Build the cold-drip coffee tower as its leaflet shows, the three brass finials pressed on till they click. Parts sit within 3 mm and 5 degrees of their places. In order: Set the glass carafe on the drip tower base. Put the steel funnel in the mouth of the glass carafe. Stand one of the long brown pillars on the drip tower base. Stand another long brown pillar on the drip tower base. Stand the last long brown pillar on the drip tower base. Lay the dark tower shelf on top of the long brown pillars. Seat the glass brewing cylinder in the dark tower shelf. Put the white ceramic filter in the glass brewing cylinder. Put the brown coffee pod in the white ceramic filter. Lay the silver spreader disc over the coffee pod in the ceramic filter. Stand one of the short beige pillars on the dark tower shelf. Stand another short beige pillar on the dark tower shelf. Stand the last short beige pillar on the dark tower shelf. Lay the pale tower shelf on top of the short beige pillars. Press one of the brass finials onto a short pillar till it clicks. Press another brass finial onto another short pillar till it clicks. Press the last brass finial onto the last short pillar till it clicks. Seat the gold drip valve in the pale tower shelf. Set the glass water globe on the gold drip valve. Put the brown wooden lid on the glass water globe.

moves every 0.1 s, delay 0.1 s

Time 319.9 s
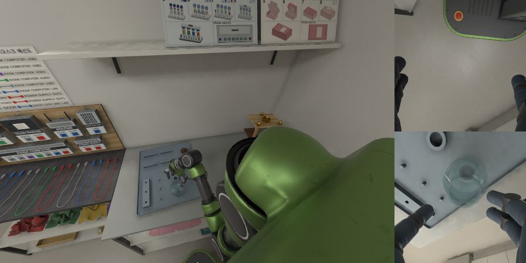C541 R473674345484599494591512461066t500457645i512541647m488540647e533662275 L457719195491599509572513431126t500575645i512426647m488426647e507630146 E453541

hold
hold
hold
R501500501
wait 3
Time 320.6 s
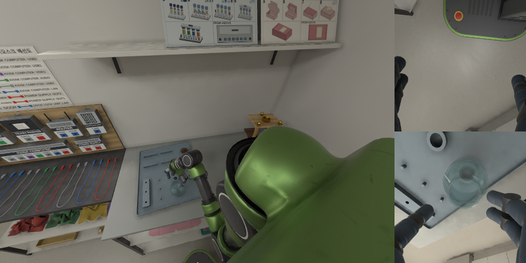C541 R473674345484599494591512461066t500457645i512541647m488540647e533662275 L457719195491599509572513431126t500575645i512426647m488426647e507630146 E453541

R500507500
R500515500
R500521499
R500523499
R500520499
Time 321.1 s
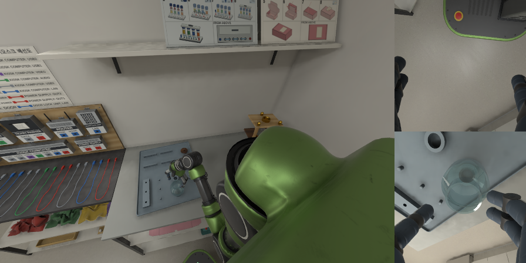C541 R473679345484599494591512461066t500457645i512541647m488540647e534662272 L457719195491599509572513431126t500575645i512426647m488426647e507630146 E453541

R500516500
R501509500
hold
R500501500
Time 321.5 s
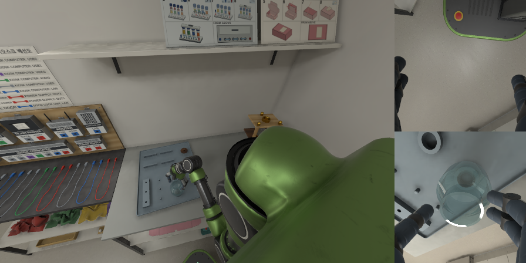C541 R473685345484599493591512461066t500457645i512541647m488540647e535662270 L457719195491599509572513431126t500575645i512426647m488426647e507630146 E453541

Rt500504500i500496500m500496500
Rt500512500i500488500m500488500
Rt500512500
Rt500512500i500489500m500489500
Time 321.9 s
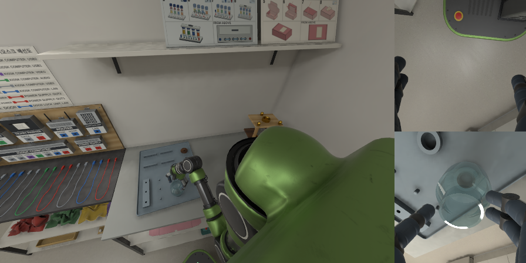C541 R473685345484599494591512461054t500464645i512535647m488535647e535662270 L457719195491599509572513431126t500575645i512426647m488426647e507630146 E453541

Rt500503499i500498499m500498499
Rt500507498i500495498m500494498
Rt500513496i500490497m500490497
Rm500489498
Rt500515497i500487498m500487498
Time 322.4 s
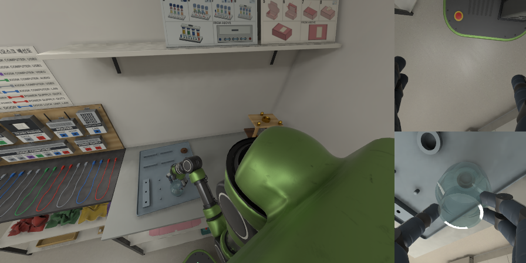C541 R473685345484599494591512461046t500469645i512531646m488532646e535662270 L457719195491599509572513431126t500575645i512426647m488426647e507630146 E453541

Rt500514497
hold
Rm500487497
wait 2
R500490500
R501478500
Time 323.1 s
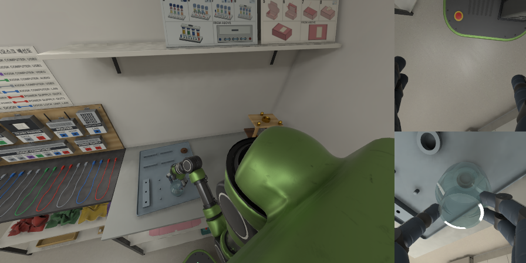C541 R473685345485599493591512461045t500469645i512531647m488531647e535662271 L457719195491599509572513431126t500575645i512426647m488426647e507630146 E453541

R504463503500501501500
R509455507500503500500
R518454516500505500500
R527458524499506500500
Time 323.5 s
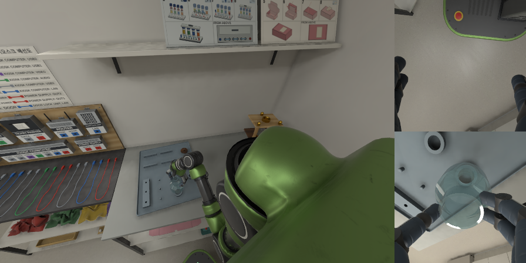C541 R475672347484599494591512460045t500469645i512531647m488531647e532662277 L457719195491599509572513431126t500575645i512426647m488426647e507630146 E453541

R536463531499507500500
R540466535499508500500
R543468537500509499500
R543469538500508499500
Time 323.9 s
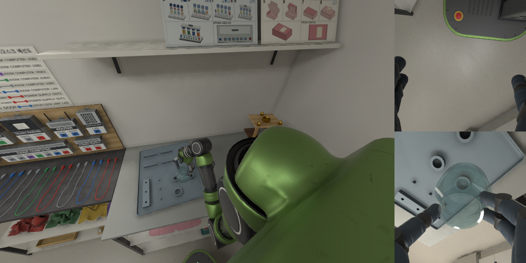C541 R488659358483598495587513451045t500469645i512531647m488531647e529661290 L457719195491599509572513431126t500575645i512426647m488426647e507630146 E453541

R543468537502508500500
R543468536504508500500
R543468535507509501500
R543469535509508501500
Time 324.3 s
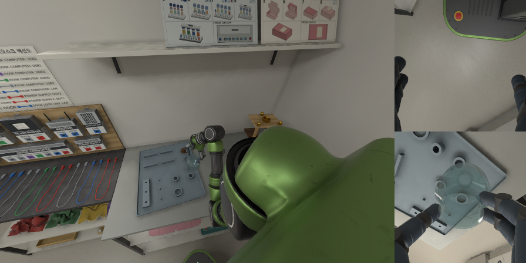C541 R503648371482598499581514443045t500469645i512531647m488531647e531658304 L457719195491599509572513431126t500575645i512426647m488426647e507630146 E453541

R544468534509508501500
R544468534509508500500
R545468533508509500500
R545468531508509500500
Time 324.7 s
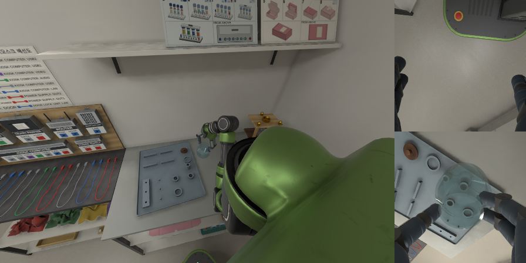C541 R518638384481598511575522437045t500469645i512531647m488531647e537654314 L457719195491599509572513431126t500575645i512426647m488426647e507630146 E453541

R546468530507509499500
R547467529506508499500
R548467528505508498500
R548467526505508498500
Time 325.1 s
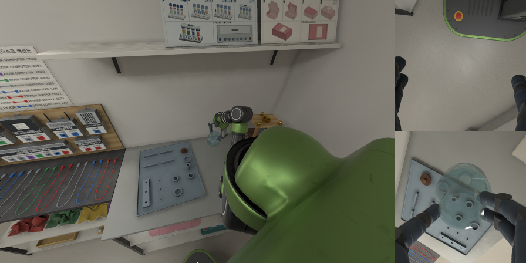C541 R535627395483596521568526432045t500469645i512531647m488531647e545647325 L457719195491599509572513431126t500575645i512426647m488426647e507630146 E453541

R549467525504509498500
R549467524503509499500
R550467522502509499500
R551467521501508499500
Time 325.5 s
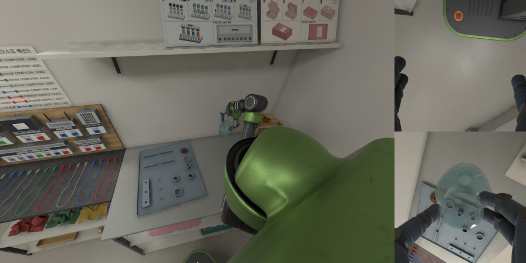C541 R553615404487596526561528426045t500469645i512531647m488531647e555638334 L457719195491599509572513431126t500575645i512426647m488426647e507630146 E453541

R552467520501508499500
R552467519500508499500
R552468518499509499500
R552468517497509500500
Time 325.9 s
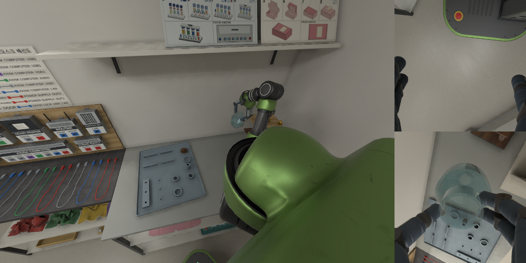C541 R571604411490596527554528420045t500469645i512531647m488531647e566626341 L457719195491599509572513431126t500575645i512426647m488426647e507630146 E453541

R553467517496509501500
R554467517494509502500
R554467517492508503500
R553468516489508504500
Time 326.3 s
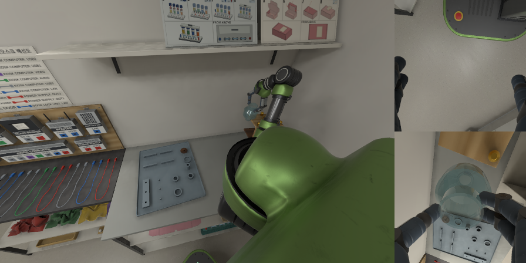C541 R590594418491597521544523413045t500469645i512531647m488531647e577609347 L457719195491599509572513431126t500575645i512426647m488426647e507630146 E453541

R549470516487508505500
R545475515487507505500
R542485513491507504500
R539497511496506502500
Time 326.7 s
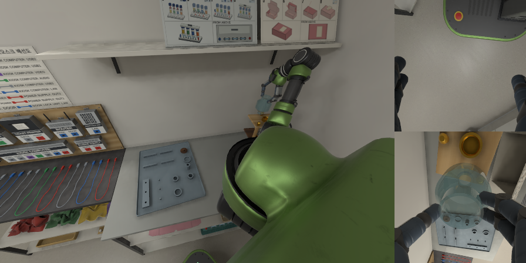C541 R608584423486599507535512407045t500469645i512531647m488531647e585586350 L457719194491599509572513431126t500575645i512426647m488426647e507630146 E453541

R532515509499505500500
R522528506500504499500
R511533504
R504528501
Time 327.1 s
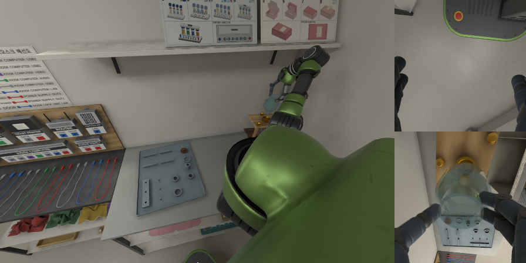C541 R618590426485599505530509405045t500469645i512531647m488531647e588584349 L457719195491599509572513431126t500575645i512426647m488426647e507630146 E453541

R500516500501500499500
hold
hold
hold
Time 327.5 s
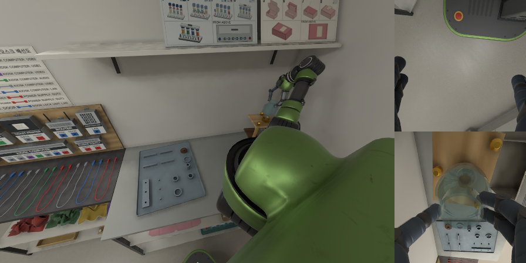C541 R619596426485599506529510405045t500469645i512531647m488531647e588588348 L457719194491599509572513431126t500575645i512426647m488426647e507630146 E453541

hold
R499499499
R498499498
hold
hold
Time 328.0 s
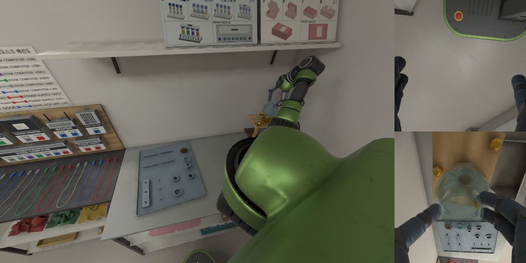C541 R619596426485599506529510405045t500469645i512531647m488531647e587588348 L457719194491599509572513431126t500575645i512426647m488426647e507630146 E453541

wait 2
R499499499
R499500499501500498500
R499502498
R499503498
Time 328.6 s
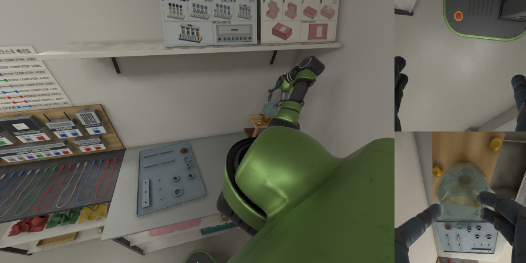C541 R619597426487599506529510405045t500469645i512531647m488531647e587589348 L457719194491599509572513431126t500575645i512426647m488426647e507630146 E453541

R499502499
R499502499
R499503499
R499503499
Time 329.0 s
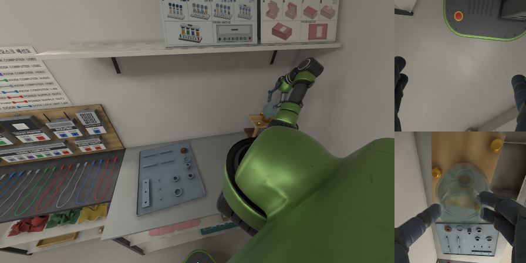C541 R619598426487599506530510405045t500469645i512531647m488531647e587591348 L457719194491599509572513431126t500575645i512426647m488426647e507630146 E453541

R499503499
R499504499
R499505499
R499504499
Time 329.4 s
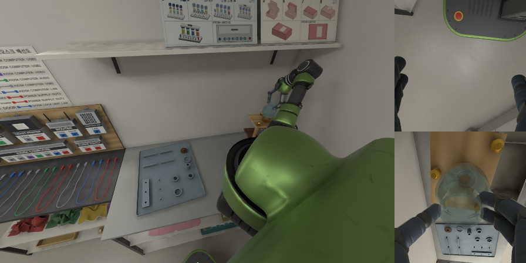C541 R619600426487599506530510405045t500469645i512531647m488531647e587592348 L457719194491599509572513431126t500575645i512426647m488426647e507630146 E453541

R499502499
R499501499
hold
R499500499
hold
